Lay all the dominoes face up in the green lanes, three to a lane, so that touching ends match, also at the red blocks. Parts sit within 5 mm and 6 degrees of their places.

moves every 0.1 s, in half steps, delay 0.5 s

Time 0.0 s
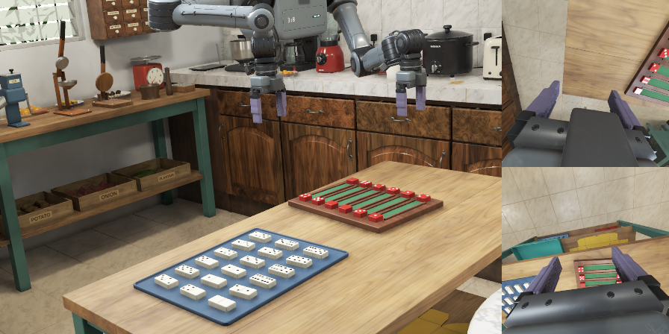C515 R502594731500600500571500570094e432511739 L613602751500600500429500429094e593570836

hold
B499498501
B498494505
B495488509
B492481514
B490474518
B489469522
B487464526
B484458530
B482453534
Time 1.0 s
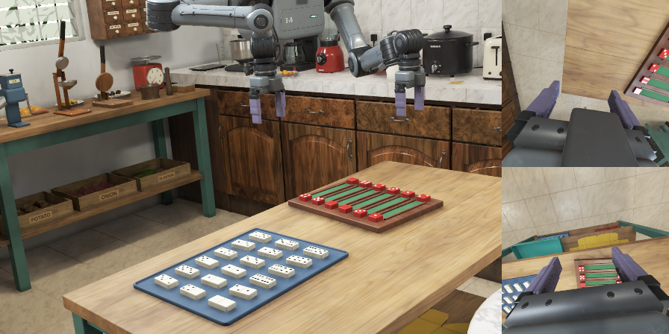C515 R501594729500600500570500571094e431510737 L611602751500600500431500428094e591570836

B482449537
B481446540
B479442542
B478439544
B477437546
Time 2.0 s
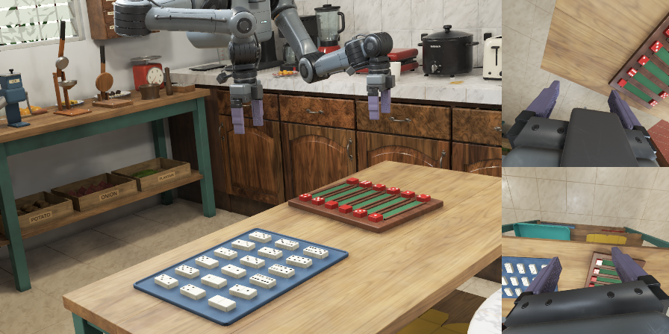C515 R485594700500600500549500587094e417510691 L586602749500600500452500412094e547570826

B477435547
B478437545
B479440544
B480443542
B481446539
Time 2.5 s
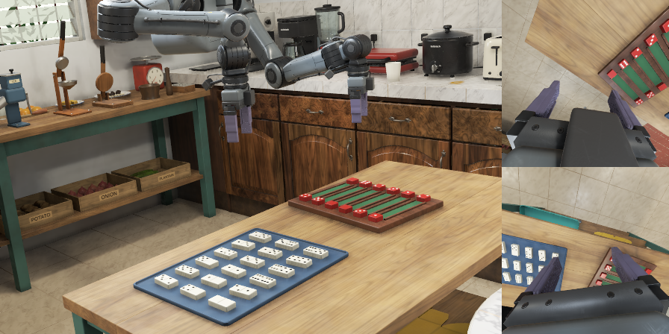C515 R480594676500600500532500595094e414510655 L569602744500600500469500405094e517570813

B481450536
B483455533
B485460529
B487465525
B489470522
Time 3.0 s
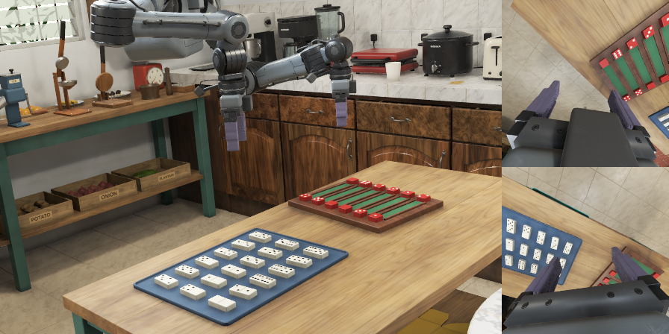C515 R479594655500600500516500599094e418510622 L556602737500600500485500401094e491570795

B488478518
B489486513
B492492508
B496497504
hold
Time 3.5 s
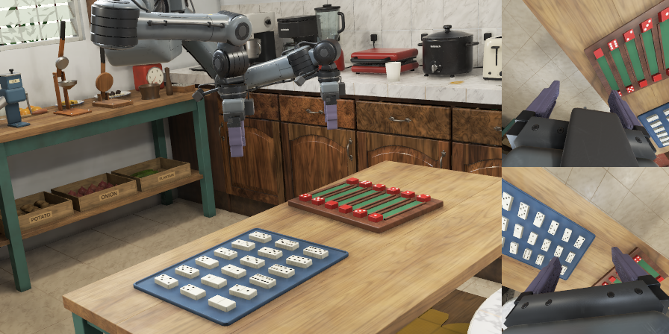C515 R480594640500600500504500600094e423510599 L547602730500600500497500400094e475570780

hold
hold
hold
hold
R504508489500504498460e492510500 L503498513500498498500
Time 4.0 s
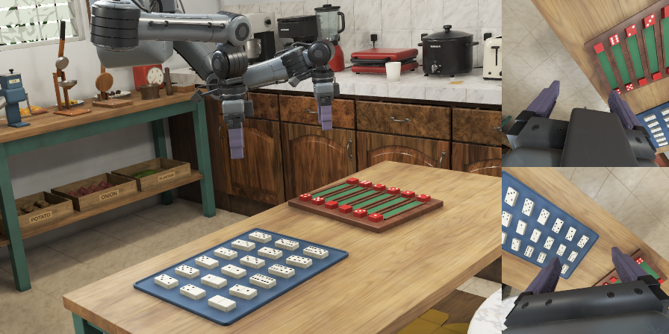C515 R479594637500600500500500600094e425511592 L543602729500600500501500400094e469570775

R510520473500510498460e482520500 L506496530499496494500
R515534456499516496460e475534503 L508496551500494492500
R522544441499522494500e467540503 L511494566500490490500
R525552430500526492500e464538505 L514492579500488488500
R527556422498528491464e472534506 L517492587501488486500
R527558420496530491500e483522505 L518492590501488484500
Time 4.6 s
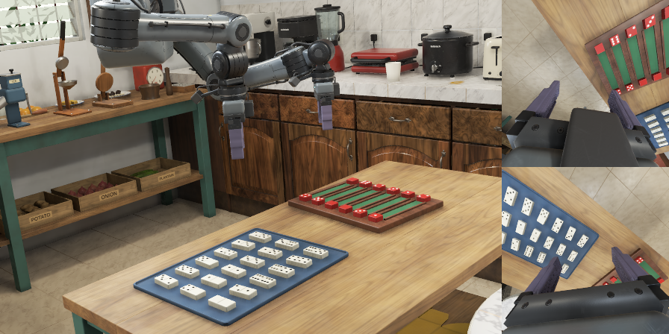C515 R480595636500600500502500600094e424511593 L543602730501600500501500400094e469571776

R529560418496530491500 L518490590499488484500
R530560416496530491500 L516492589499488485500
R531558419496530491500 L516490589501488486500
R531558419496530491500 L516490589501488484500
R531556419494528491500 L516490589501488484500
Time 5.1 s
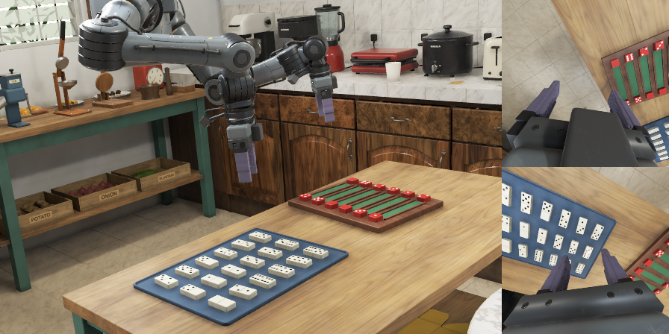C515 R485607619506600499523499597054e416521594 L546600749512599500510499401094e466576789

R528552426493526492500 L516492589501488486500
R525546438495524493500 L516490589499486485500
R520536451497518495500 L515490583499488485500
R513526466496514497500 L514492572501490486500
R510514480496508497500 L511494553502492490500
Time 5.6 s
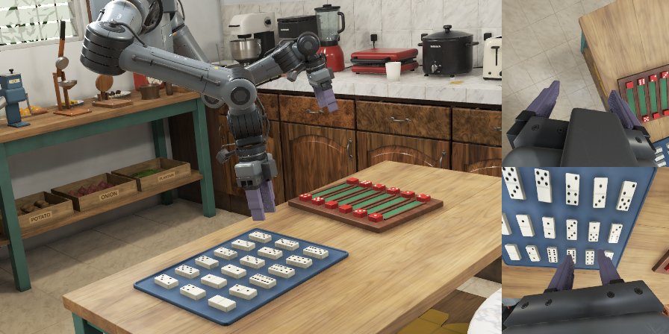C515 R493624596512599493550500587044e419522594 L551597774527596502521497402094e460581802

R504506491 L507496536501494494500
R503502495 L503498517
L499500504
L500500500
hold
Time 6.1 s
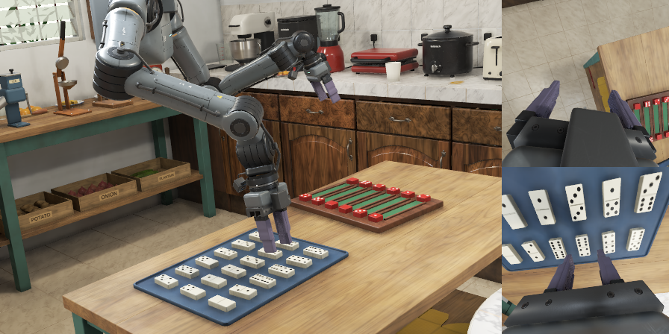C515 R499635581515598487566500575044e422536598 L555595798539592506531493405094e454583809

hold
R498526502500502500500
R497550504
R497546505500502500500
R500526500
R500518500
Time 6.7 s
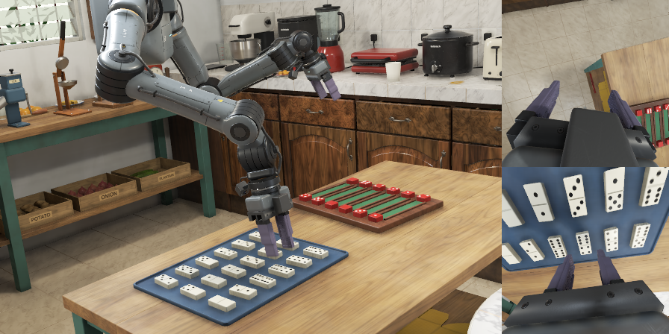C515 R499636579515598486566500575044e422537598 L556594802542591507534492406094e454583810

R500516500500500500460
R500510500500500500460
R500504500500500500460
hold
R500502500500500500465
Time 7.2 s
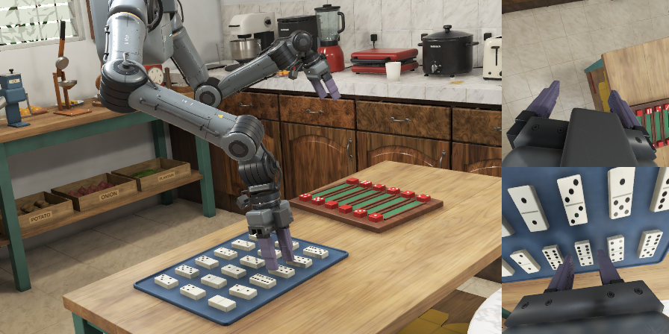C515 R499646580515598486568500574044e423544601 L556594802542591507534492406094e454583810

hold
hold
hold
hold
hold
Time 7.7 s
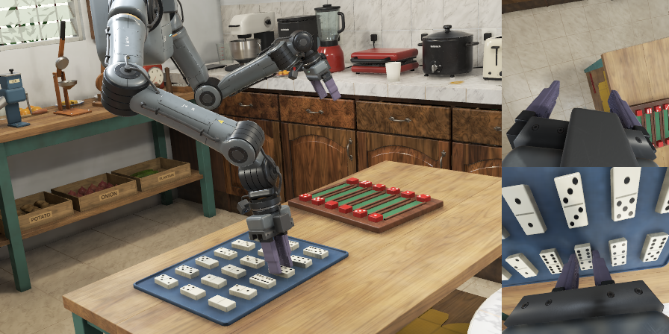C515 R499647580515598486568500574027e423545602 L556594802542591507534492406094e454583810

R498482500
R500462502500498500500
R504458509500490500500
R506466522500478500500
R509474537500462500500
R513478548500448502500
R517480557500436502500
R518480563498430500500
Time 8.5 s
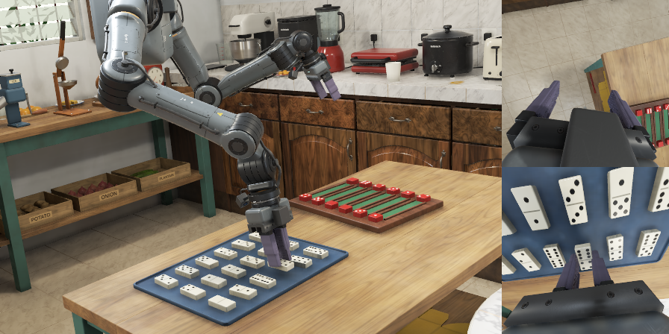C515 R499642580516598486566500575026e422542600 L556594802542591507534492406094e454583810

R517480565498430500500
R517480565500430500500
R519478565500428500500
R517480565498428500500
R517482565498428500500
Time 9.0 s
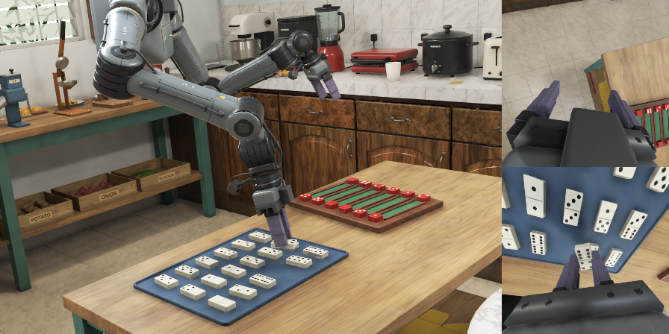C515 R502636593519598494525501597026e422535597 L556594802542591507534492406094e454583810

R517482565498428500500
R517488565500430500500
R517496565500430500500
R519500565498428498500
R517500565498428498500
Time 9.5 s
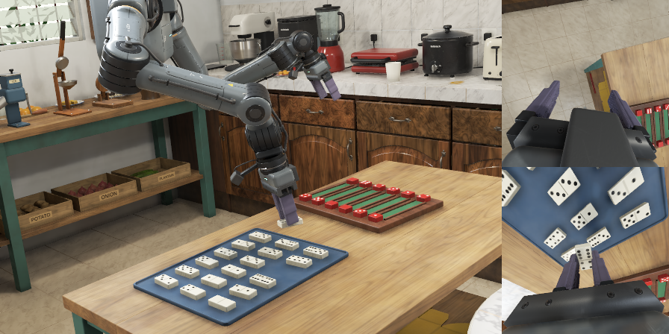C515 R507630611520598506458503591026e425532597 L556594802542591507534492406094e454583810

R517500565500428500500
R519500565500428500500e557512522
R519500565500430498500e562494517
R518500563500430498500e564488517
R515500564500428498500e569488523
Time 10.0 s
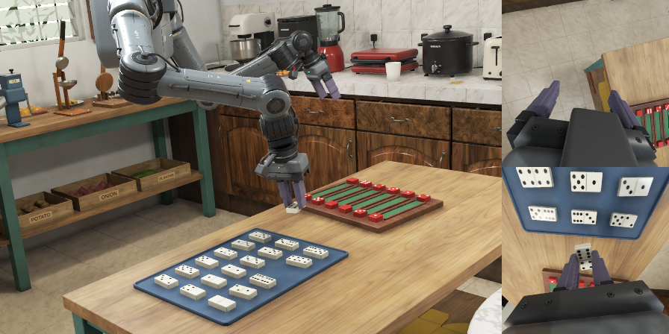C515 R512628629513598517410505543026e433539600 L556594802542591508534492406094e454583811

R517500567500428498500e572484527
R517500565500430498500e573482532
R517500565500430498500e576478538
R517500565502428500500e577474545
R517500565502428500500e577470551
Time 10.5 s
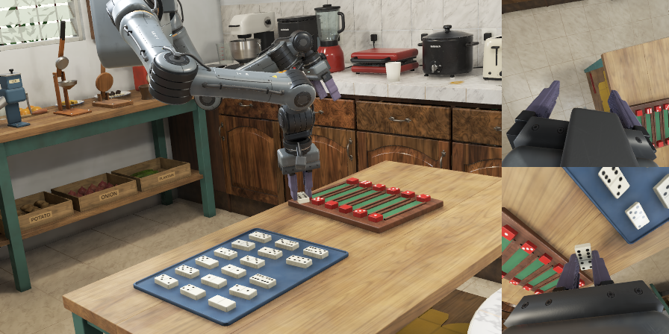C515 R517628647500598522403506475026e449541606 L556594802541591508534492406094e454583810

R517504565500430498500e576470557
R517508565500430498500e572472564
R515510564502428500500e570470574
R517510565502428500500e563474581
R518512563502428500500e555484587
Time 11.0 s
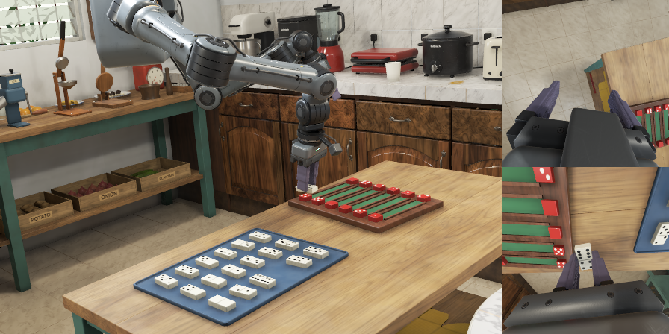C515 R522628665487597518442508419026e470536616 L556594802542591508534492406094e454583810

R515514564502430500500e550482592
R516512561500436498500e543484589
R514510550500444498500e529492576
R510510539502456500500
R506508528502470500500
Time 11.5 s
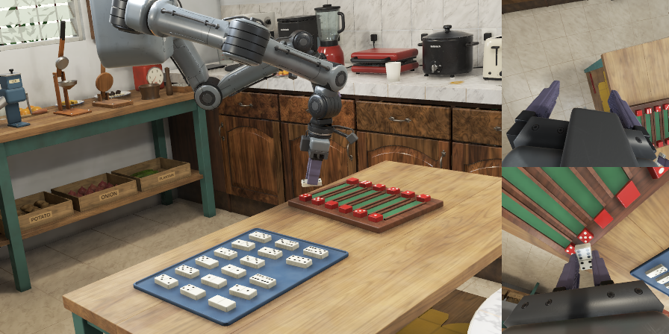C515 R527630683478597508507509401026e490528635 L556594802542591508534492406094e454583811

R505504515500482500500
R503502507500492500500
hold
hold
hold
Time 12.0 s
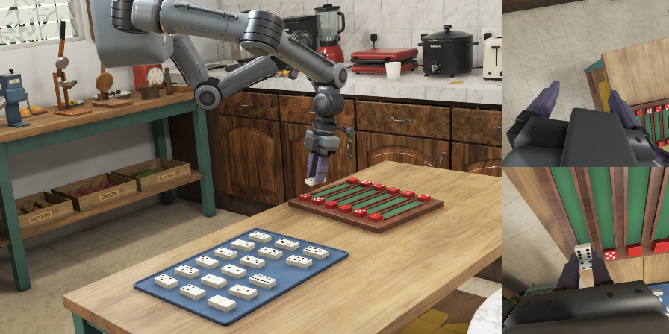C515 R530633697477597497556511418026e500525657 L556594802542591508534492406094e454583810

hold
hold
R500502500
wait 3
R498518500500498500500
R498536500
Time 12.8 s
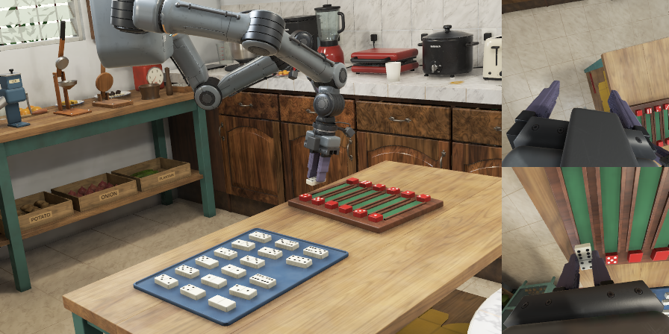C515 R531634699477597496561511421026e501525661 L556594802542591507534492406094e454583810

R498534500
R502524500
R500518498
R496514497
R499508494
R504504493498500498500
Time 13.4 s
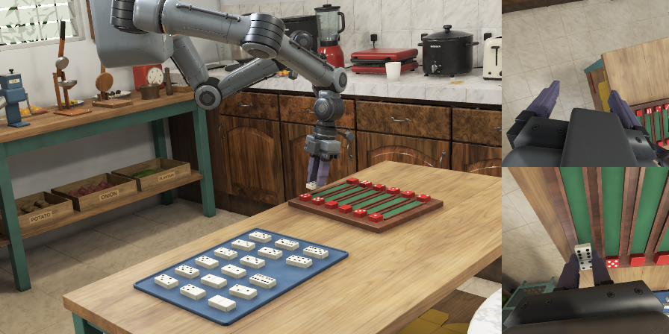C515 R530638699477597496561511422026e500528663 L556594802542591507534492406094e454583810

R501504496489500492500
R498504500482500488500
R500504502488500491500
R500502502
hold
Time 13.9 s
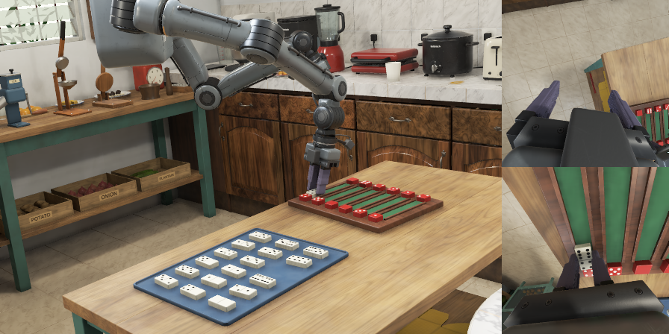C515 R530643698477597496561511422026e500531664 L556594802542591507534492406094e454583810

hold
R500502500500500500510
R500502500500500500508
hold
hold
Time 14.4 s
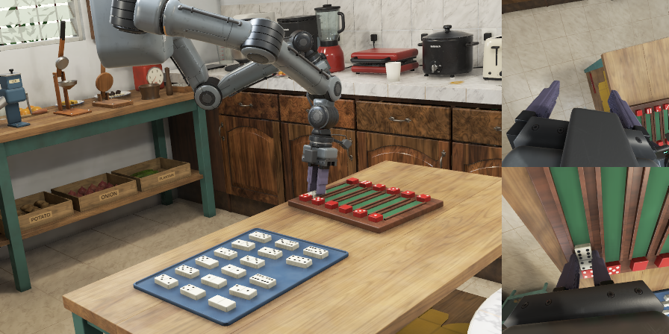C515 R530644698484598487562500421026e500531666 L556594802542591507534492406094e454583810

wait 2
R500488500500500500510
R498468500
R500454498
R500454500
R500464500
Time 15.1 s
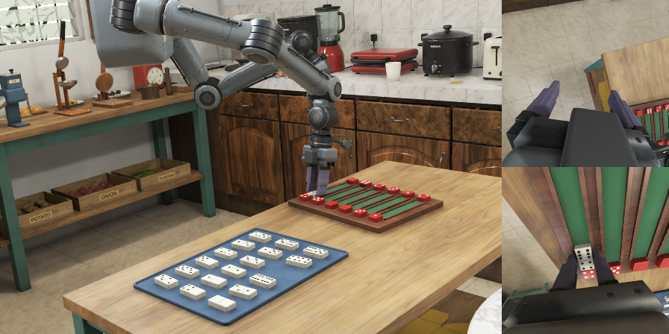C515 R530644698484598487562500421034e500531666 L556594802542591507534492406094e454583810

hold
hold
hold
hold
R500500500
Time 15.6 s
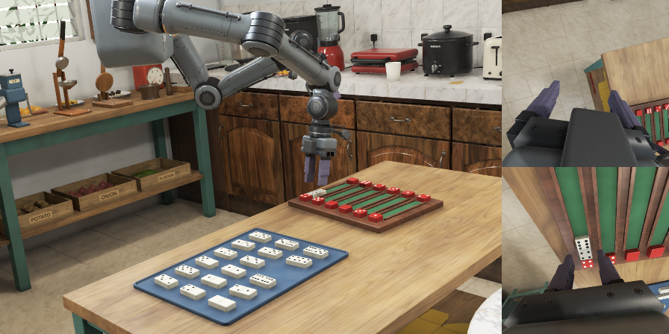C515 R530634698484598487562500421044e501525662 L556594802542591507534492406094e454583810

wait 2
B503503505
B512512518
B524523534
B532530545
B532530546
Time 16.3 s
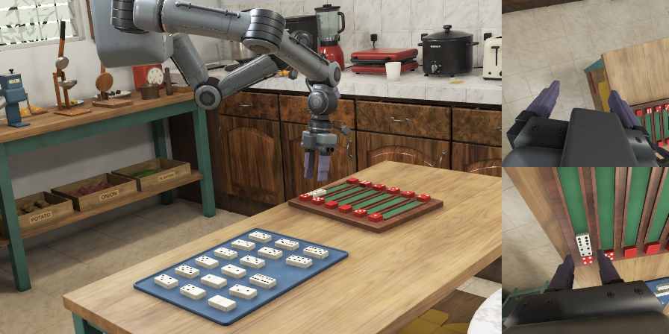C515 R530633698484598487562500421044e501525662 L556594802542591507534492406094e454583810

B526524538
B516513522
hold
hold
hold
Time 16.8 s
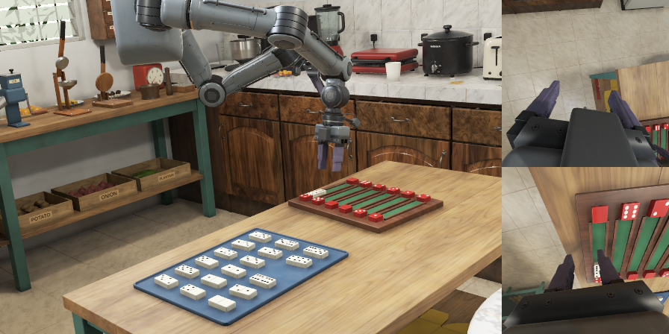C515 R545633722485598485570500428044e517525679 L559594829541591512544492410094e456583823

hold
hold
hold
R495500485500506500500
R491502465500512498500
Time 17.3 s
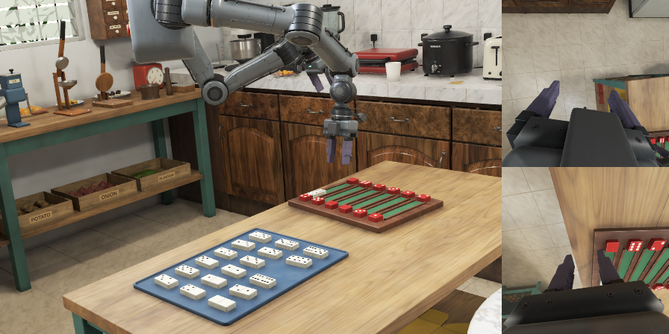C515 R551633734486598484574500432044e529525694 L560594841540591514549492413094e457583833

R488504440502520498500
R483506423502526498500
R478506408503532496500
R476506399503536495500
R475506395503536496500
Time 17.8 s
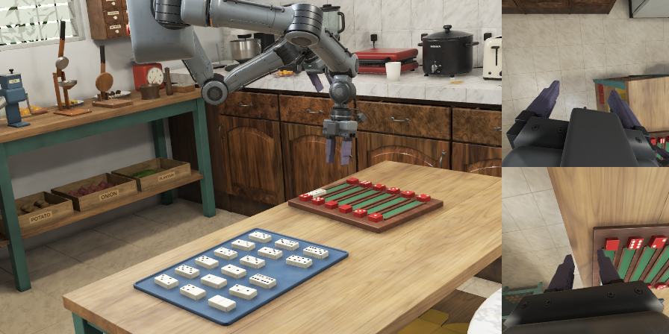C515 R550633732486598485572500430044e528524692 L560594842540591514549492413094e457583833

R475506397503536496500
R475506397503536496500
R475506395501536496500
R475506395501536494500
R475508397501536494500e438486426
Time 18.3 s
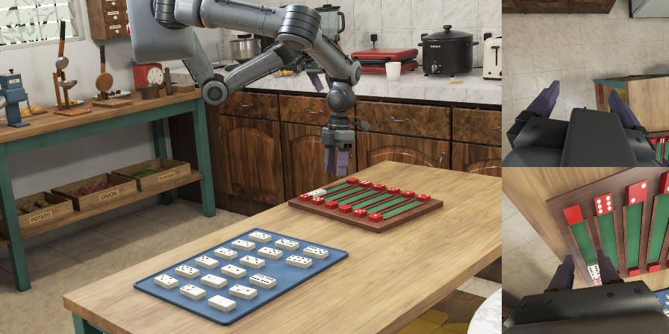C515 R545635708486599491549499413044e523524667 L560594842540591514549492413094e457583833

R475506395501536496500e438482434
R477506395501536496500
R475506397501536496500
R475506397499536496500
R477506395499538496500
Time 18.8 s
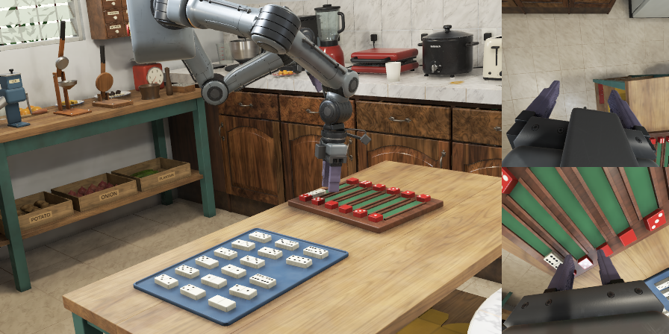C515 R538637679488599498516500401044e508522640 L560594842540591514549492413094e457583833

R477506395499536494500
R475506397499536494500
R475506397497536495500
R477506397497536495500
R477506397497536495500
